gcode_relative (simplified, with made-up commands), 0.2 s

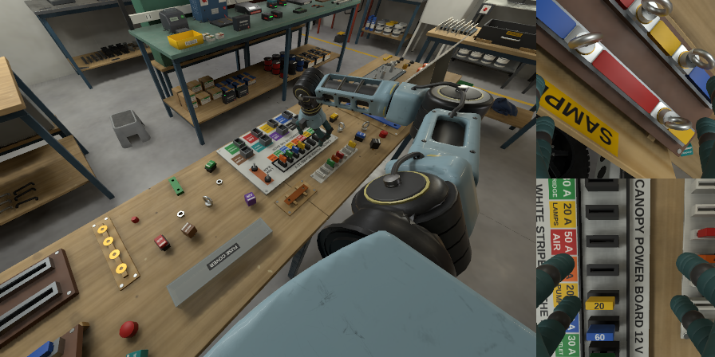R 408 -585 980, 0 -37 -93, -100 1 -1, 73, tips 19 -44 131, 19 44 131, -19 44 131, -19 -44 131. L 336 398 1083, 0 0 -100, 68 -73 0, 112, tips 19 66 131, 19 -66 131, -19 -66 131, -19 66 131. Base. Head -45 51. Camera 108 -54 1447, 45 -44 -78, -70 -71 0

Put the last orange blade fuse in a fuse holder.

T1 G91 G1 X-46.8 Y-16.4 Z-1.3 A0.0 B0.0 C0.0 S72.1
T2 G91 G1 X-0.3 Y-0.3 Z0.2
